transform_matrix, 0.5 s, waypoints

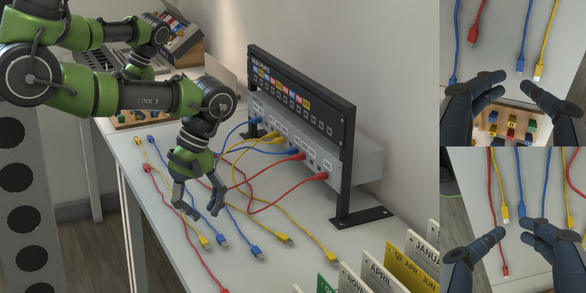R 219 -213 886, 18 -2 -98, 98 0 18, 18, tips 0 -18 145, 12 17 147, -12 17 147. L 255 334 886, 18 2 -98, -98 0 -18, 19, tips 0 19 145, 12 -17 147, -12 -17 146. Base. Camera -114 -1194 1527, 32 84 -43, 93 -37 -3
right matrix: 0.007 0.983 0.181 0.219 1.000 -0.003 -0.024 -0.213 -0.023 0.181 -0.983 0.886; gripper: 0.018; thumb: 0.000 -0.018 0.145; index: 0.012 0.017 0.147; middle: -0.012 0.017 0.147
left matrix: 0.006 -0.984 0.178 0.255 -1.000 -0.002 0.022 0.334 -0.022 -0.178 -0.984 0.886; gripper: 0.019; thumb: 0.000 0.019 0.145; index: 0.012 -0.017 0.147; middle: -0.012 -0.017 0.146
base: 0.000 0.000 0.000

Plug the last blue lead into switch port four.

right matrix: 0.007 0.984 0.181 0.219 1.000 -0.003 -0.024 -0.213 -0.023 0.181 -0.983 0.886; thumb: 0.000 -0.018 0.146; middle: -0.012 0.018 0.147
left matrix: 0.007 -0.999 0.042 0.255 -0.995 -0.003 0.097 0.311 -0.096 -0.043 -0.994 0.821; gripper: 0.022; thumb: 0.000 0.021 0.145; index: 0.012 -0.019 0.146; middle: -0.012 -0.019 0.146
